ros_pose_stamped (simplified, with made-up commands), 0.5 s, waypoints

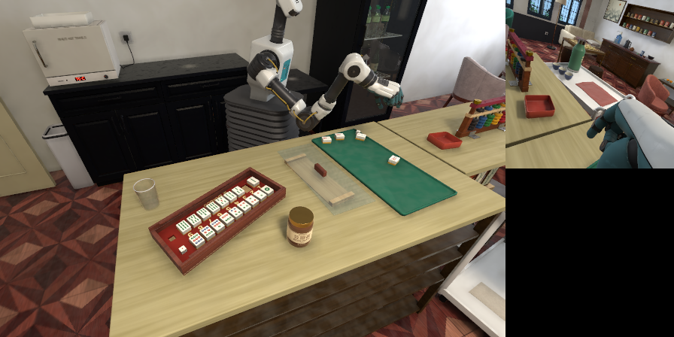R 641 -183 204, 26 33 -91, 96 -2 27, 29, tips 15 17 124, 15 77 126, 7 44 74, -10 40 66, -22 39 59. Base. Camera 658 -1267 611, -42 69 -60, 86 50 -3
pose: {position: {x: 0.6410, y: -0.1827, z: 0.2043}, orientation: {x: -0.683, y: -0.698, z: -0.214, w: 0.023}}
gripper: {position: 0.0288}
thumb: {thumb_x: 0.0154, thumb_y: 0.0166, thumb_z: 0.1245}
index: {index_x: 0.0153, index_y: 0.0769, index_z: 0.1257}
middle: {middle_x: 0.0066, middle_y: 0.0439, middle_z: 0.0740}
ring: {ring_x: -0.0101, ring_y: 0.0401, ring_z: 0.0657}
little: {little_x: -0.0216, little_y: 0.0393, little_z: 0.0592}
base: {forward: 0.0000, left: 0.0000, turn_left: 0.000}

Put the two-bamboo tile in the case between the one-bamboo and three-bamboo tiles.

pose: {position: {x: 0.5653, y: -0.1317, z: 0.1429}, orientation: {x: -0.694, y: -0.695, z: -0.164, w: 0.092}}
gripper: {position: 0.0283}
thumb: {thumb_x: 0.0155, thumb_y: 0.0166, thumb_z: 0.1245}
index: {index_x: 0.0152, index_y: 0.0772, index_z: 0.1258}
middle: {middle_x: 0.0066, middle_y: 0.0439, middle_z: 0.0741}
ring: {ring_x: -0.0102, ring_y: 0.0401, ring_z: 0.0658}
little: {little_x: -0.0214, little_y: 0.0393, little_z: 0.0593}
